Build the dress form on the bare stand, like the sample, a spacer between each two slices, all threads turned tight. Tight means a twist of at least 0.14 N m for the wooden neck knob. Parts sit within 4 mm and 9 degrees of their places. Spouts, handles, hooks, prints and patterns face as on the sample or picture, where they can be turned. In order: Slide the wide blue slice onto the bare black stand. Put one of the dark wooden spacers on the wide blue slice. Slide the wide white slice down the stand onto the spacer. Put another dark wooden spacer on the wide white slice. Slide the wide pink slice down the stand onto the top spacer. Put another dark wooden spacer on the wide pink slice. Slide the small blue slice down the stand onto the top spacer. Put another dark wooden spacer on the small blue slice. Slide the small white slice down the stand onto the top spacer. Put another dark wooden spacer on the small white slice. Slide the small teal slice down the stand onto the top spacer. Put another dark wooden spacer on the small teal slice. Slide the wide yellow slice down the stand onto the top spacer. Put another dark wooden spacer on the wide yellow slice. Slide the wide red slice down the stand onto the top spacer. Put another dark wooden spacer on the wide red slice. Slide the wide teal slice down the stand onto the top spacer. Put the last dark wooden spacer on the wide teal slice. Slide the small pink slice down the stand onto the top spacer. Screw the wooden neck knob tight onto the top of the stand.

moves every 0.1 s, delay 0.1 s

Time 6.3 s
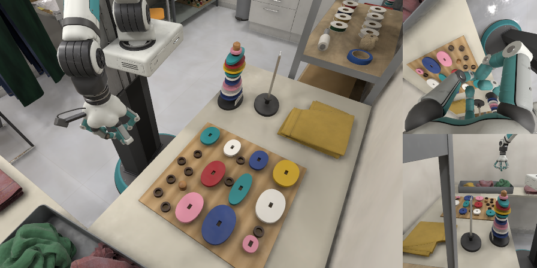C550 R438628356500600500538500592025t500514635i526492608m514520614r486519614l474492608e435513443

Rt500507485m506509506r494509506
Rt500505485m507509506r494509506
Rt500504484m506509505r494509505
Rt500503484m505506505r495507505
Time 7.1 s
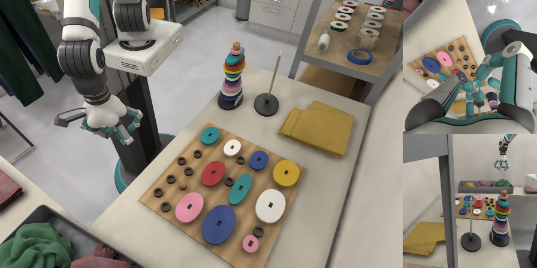C550 R438628356500600500538500592064t500528600i526492608m527537628r473537628l474492608e435513443

Rm502503504r498503504
Rm502503503r498503503
R500499501m502504503r497504503
Rm503504503r497504503
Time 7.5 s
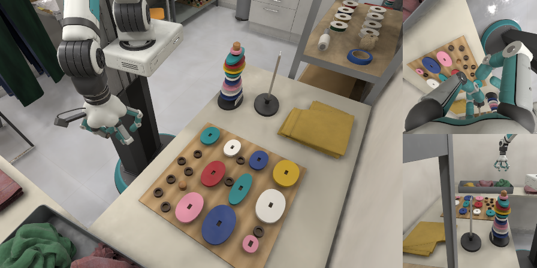C550 R438628356500600500538500592071t500528600i526492608m530542633r470542633l474492608e435513443

Rm503504503r497504503
Rm503504503r497504503
Rm503504503r497504503
Rm503504503r497504503 B501500498
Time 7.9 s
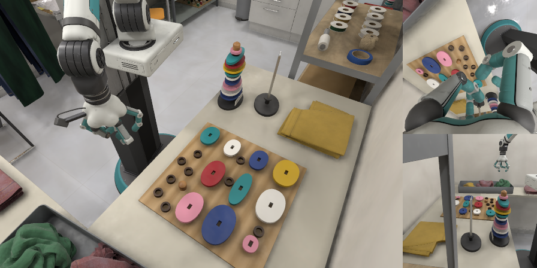C550 R438628356500600500538500592079t500528600i526492608m534547636r466546636l474492608e435513443

Rm503504502r497504502 B507501488
R500499501m503504502r497504502 B517503471
Rm503504502r497504502 B527505455
Rm503504502r497504502 B532505447
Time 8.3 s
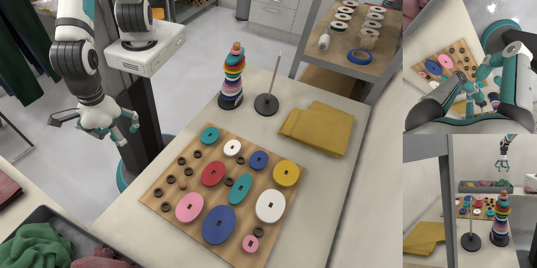C550 R434628355500600500544500590087t500528600i526492608m537552639r463551639l474492608e437513442

Rm503504502r497504502 B531505448
Rm503504502r497504502 B524504458
Rm503504501r497504502 B514503474
Rm503504501r497504501
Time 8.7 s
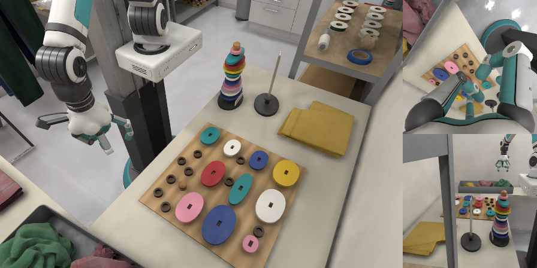C550 R429628350500600500556500583096t500528600i526492608m541557642r459556642l474492608e443513437

Rm503504501r497505501
Rm503504501r497505501
Rm503504501r497505501
Rm503504501r496505500
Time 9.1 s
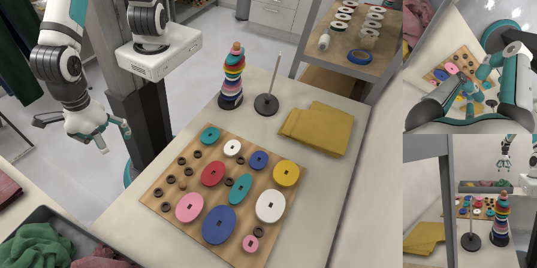C550 R427628351500600500557500582104t500528600i526492608m545562643r455562643l474492608e444513436

Rm503504500r496505500
Rm504505500r496505500
Rm504505500r497504500
Rr497504500
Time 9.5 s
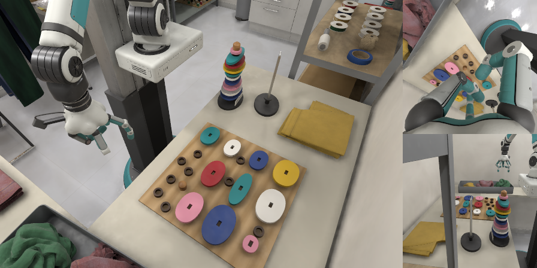C550 R428628351500600500557500582114t500528600i526492608m549567643r451568643l474492608e444513436

Rm503504500r497504500
R500501501m503505499r497504499
R500506501m503505499r496505499e500507500
R500513501m503505499r496505499e500515500
R500520501m503504499e500520499
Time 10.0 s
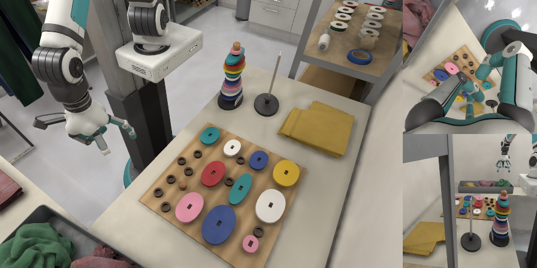C550 R428630351500600500557500582123t500528600i526492608m553573643r447574643l474492608e444514436

R500525500m503504499r497504499e500521497
R500523500m503504499r497505498e500521498
R500520501m503504499r496505498e500520500
R500518501m503504498r496505498e500520501
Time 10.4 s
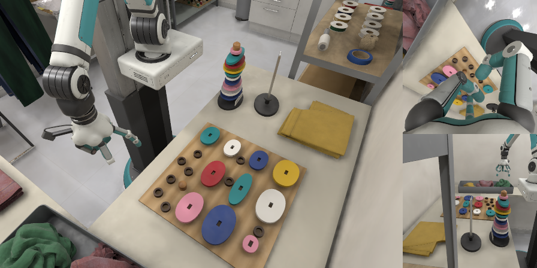C550 R428640350500600500557500582133t500528600i526492608m557579641r442580641l474492608e444523435

R500519501m504505498r497504498e500520500
R501519501m503504498e500520500
R501519501e500520500
R500516501e500519502
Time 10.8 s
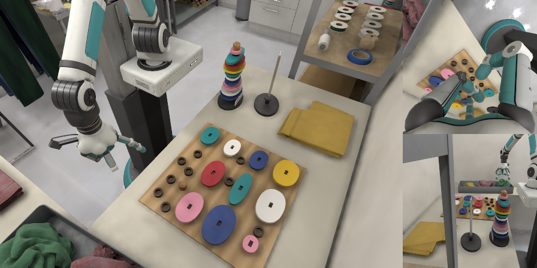C550 R428649351500600500557500582142t500528600i526492608m561585639r438585639l474492608e444532435

R500510501e500516503
hold
R500499500
hold
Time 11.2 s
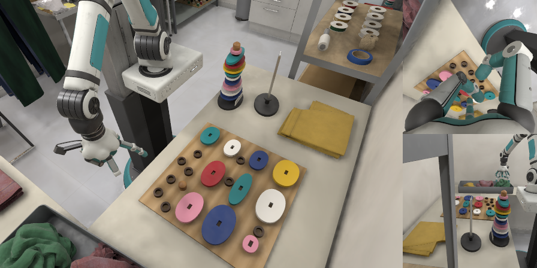C550 R428654351500600500557500582143t500528600i526492608m561585639r438585639l474492608e444538436

hold
hold
R502493500
R506486498
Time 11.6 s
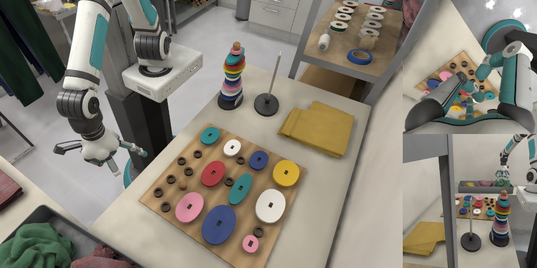C550 R428653350500600500557500582143t500528600i526492608m561585639r438585639l474492608e444538436

R514480492
R523478486
R533483481
R539492477501500499500
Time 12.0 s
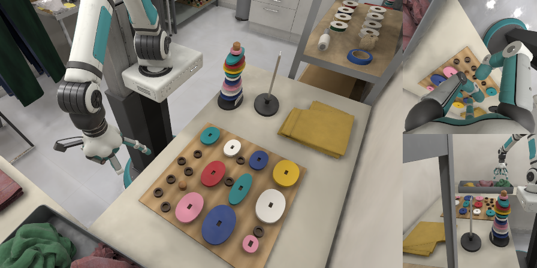C550 R434646347500600500557500582143t500528600i526492608m562585639r438585639l474492608e446537437

R541501475
R541508474
R540514476501500499500
R539518477
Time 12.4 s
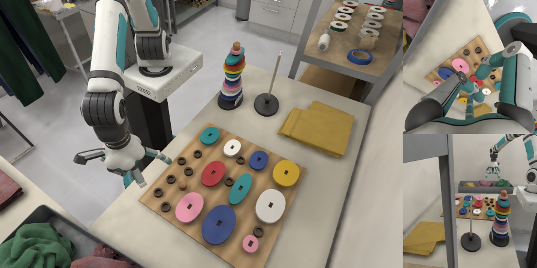C550 R451645336500600501557499582143t500528600i526492608m562585639r438585639l474492608e450541428

R538520477
R537522478500500499500
R535524479
R535525479
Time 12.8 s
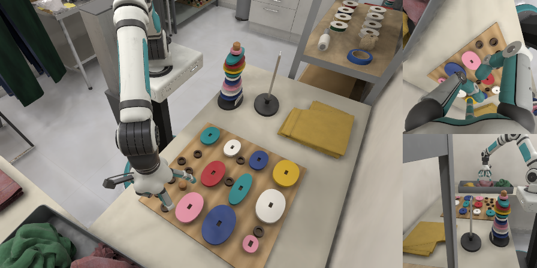C550 R469654325501600503557497582143t500528600i526492608m562585639r438585639l474492608e457550415

R534526479500500499500
R533528480
R532530482500500499500
R531531483
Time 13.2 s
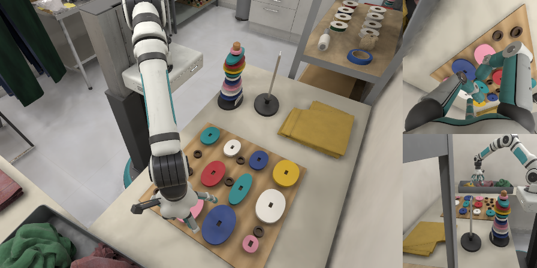C550 R484667315502600504557496582143t500528600i526492608m562585639r438585639l474492608e464562404

R529533484500500499500
R525534485
R519532489
R513527493
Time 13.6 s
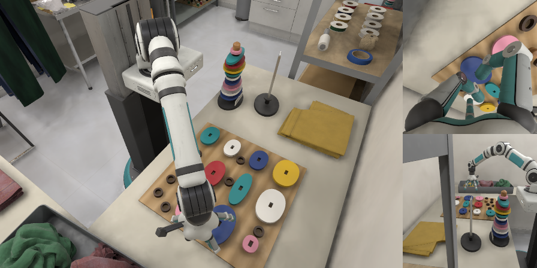C550 R497682307502600505557494582143t500528600i526492608m562585639r438585639l474492608e471578394

R507519497
R502513500
R500506501
hold
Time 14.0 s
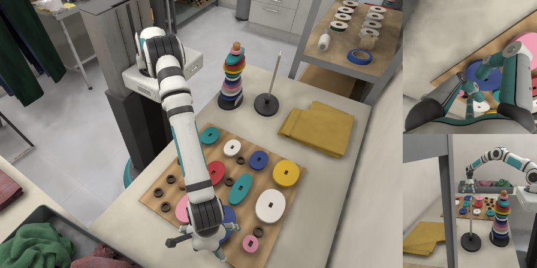C550 R501692305503600505557495582143t500528600i526492608m562585639r438585639l474492608e473586391

hold
hold
hold
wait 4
R499498501
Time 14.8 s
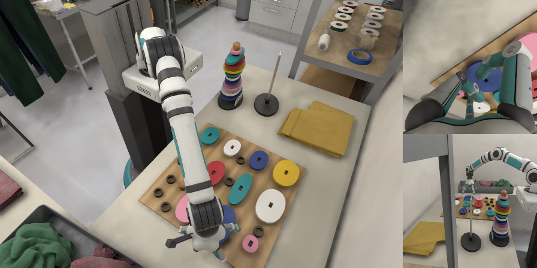C550 R501692305503600504557495582143t500528600i526492608m562585639r438585639l474492608e473586391

hold
hold
hold
R499507503
R499515504
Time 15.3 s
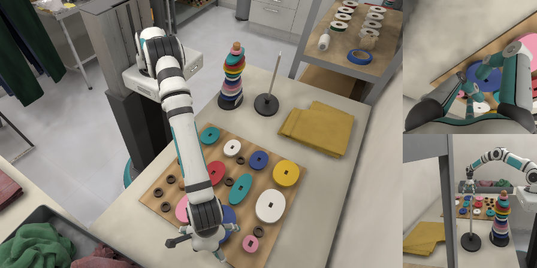C550 R501692305503600504557495582143t500528600i526492608m562585639r438585639l474492608e473586391

R499520503
R499521502
R500516502
R500510502
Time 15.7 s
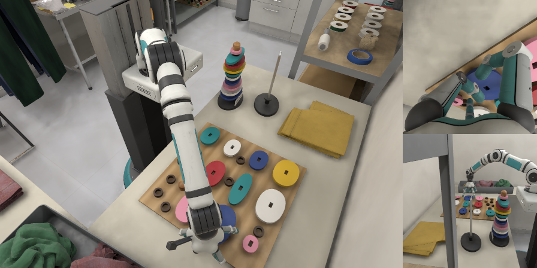C550 R501701305503600505557495582143t500528600i526492608m562585639r438585639l474492608e473590389

R500504501
hold
hold
Rm497495503r504495504
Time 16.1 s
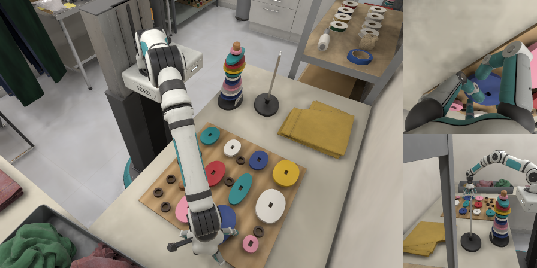C550 R501704306503600504557495582143t500528600i526492608m562585639r438585639l474492608e474592389

Rm492489507r508489507
hold
Rr509488507
Rm492491506r510488506
R499500501m491491506r512489506
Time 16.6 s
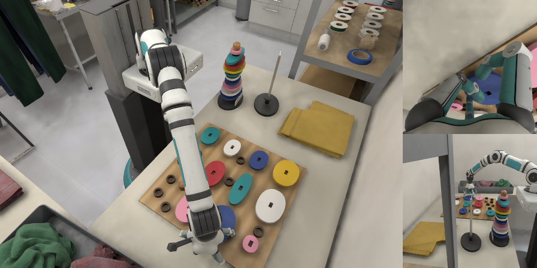C550 R501703306503600505557495582130t500528600i526492608m558577644r442576644l474492608e474592389

Rm491492505r514490506
Rr516494505
R499501500499500500500r517497504
Rr516499504
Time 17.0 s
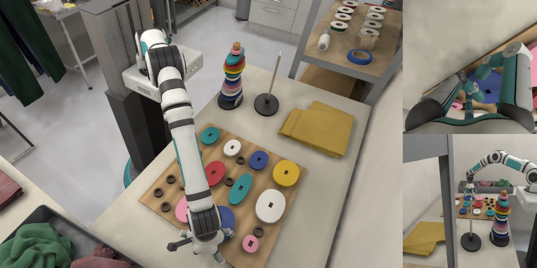C550 R501703306503600505557494582125t500528600i526492608m558573645r445571647l474492608e474592389

R499501501
hold
R499500501
R499495501
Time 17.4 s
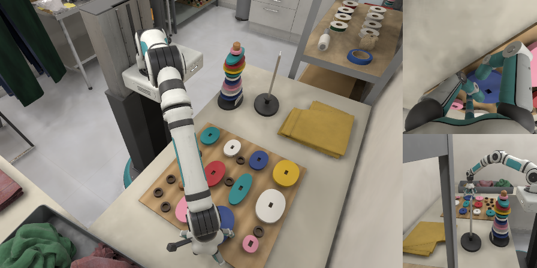C550 R501703306504600505557494582126t500528600i526492608m560573645r446573647l474492608e473592389

R499489502
R500480502
R502473504
R505465511
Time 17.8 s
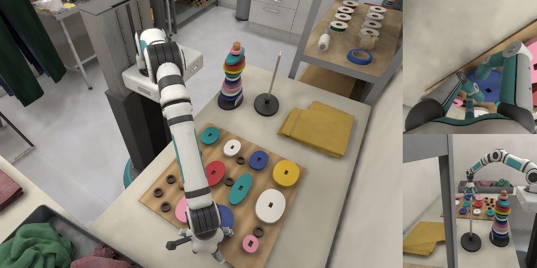C550 R500699306503600504557495582124t500528600i526492608m561571645r447572648l474492608e473588390

R509460520
R514459529500499500500
R517461535501498500500
R518464538501497500500
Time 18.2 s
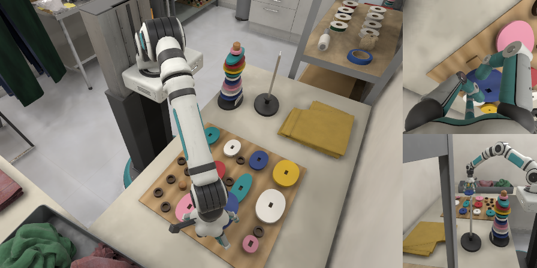C550 R505683313503600503556495583124t500528600i526492608m561571645r447572648l474492608e474574398

R519467540501497500500
R520469541500497500500
R520471542500497500500
R520472542501497500500
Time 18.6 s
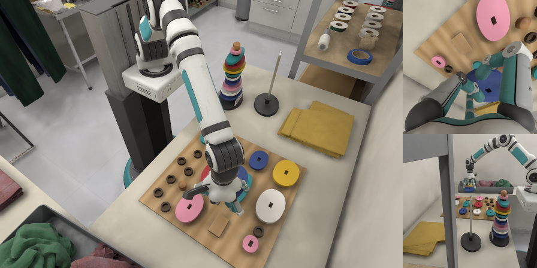C550 R513668331503600503553496585124t500528600i526492608m561571645r447572648l474492608e475558411

R521473542501497500500
R521474543501497500500
R521474543501497500500
R521475543501497500500
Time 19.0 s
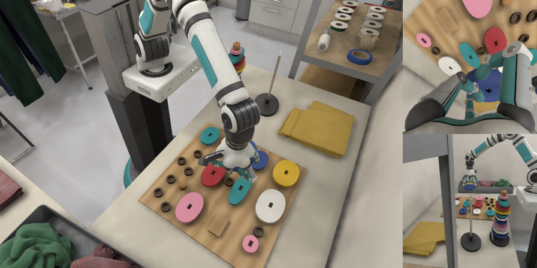C550 R523657349502600503549496587124t500528600i526492608m561571645r447572648l474492608e476547425

R521475544501497500500
R520476544501497500500
R521476543501496499500
R521477543501496499500
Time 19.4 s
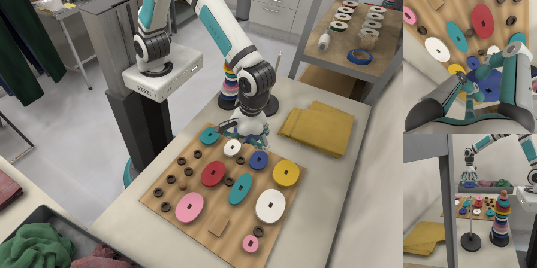C550 R533646369502600504545496589124t500528600i526492608m561571645r447572648l474492608e474540439

R521477544501497500500
R521477544501497500500
R521478544501497500500
R521478544501497500500
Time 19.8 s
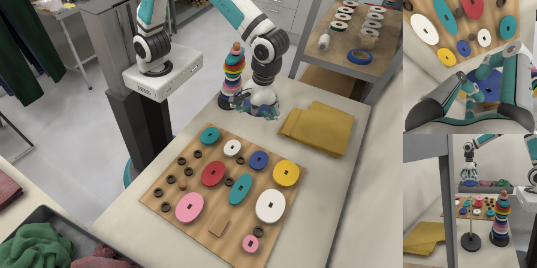C550 R543636388502600504540496592124t500528600i526492608m561571645r447572648l474492608e472536450

R520478544501497500500
R521479544500497499500
R521480544501497499500
R521480544501497500500
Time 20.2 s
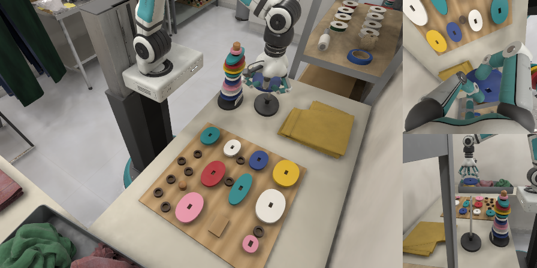C550 R553627408501600503535496593124t500528600i526492608m561571645r447572648l474492608e469534457

R521482544501497500500
R521484545501497499500
R522485546501497499500
R522488547501497500500
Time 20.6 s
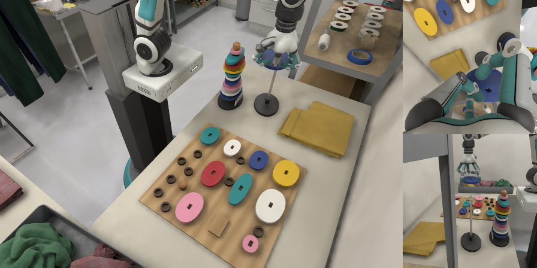C550 R563619428501600504531496595124t500528600i526492608m561571645r447572648l474492608e470534462

R522494546501497500500
R522504545
R520512542501498499500
R515520532
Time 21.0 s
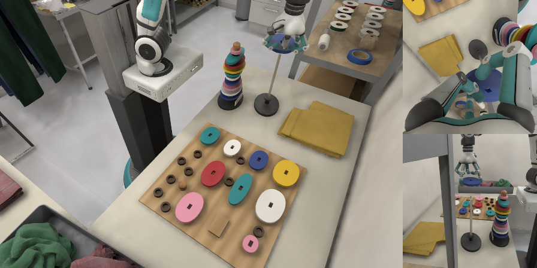C550 R574617449501600504527496596124t500528600i526492608m561571645r447572648l474492608e475535465

R509525520
R504523509
R500515502
R498507500
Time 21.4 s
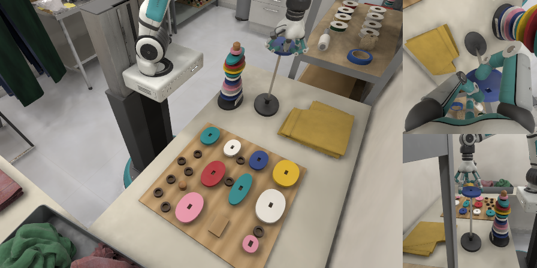C550 R579628459501600504526496596124t500528600i526492608m561571645r447572648l474492608e481537466

hold
hold
hold
hold
hold
